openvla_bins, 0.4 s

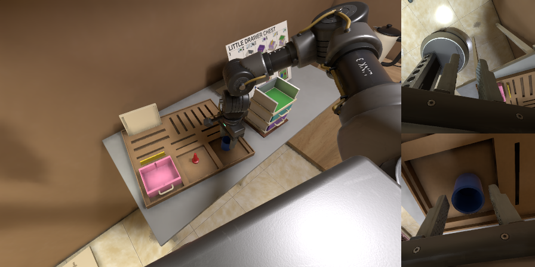R 106 26 719, 1 61 79, -47 -70 54, 58. L -496 115 281, 0 61 80, 9 -79 60, 26. Base. Camera 641, 0 -61 -79

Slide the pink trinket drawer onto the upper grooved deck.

127 117 113 128 128 128 134 128 128 128 128 128 128 60 128 128 128
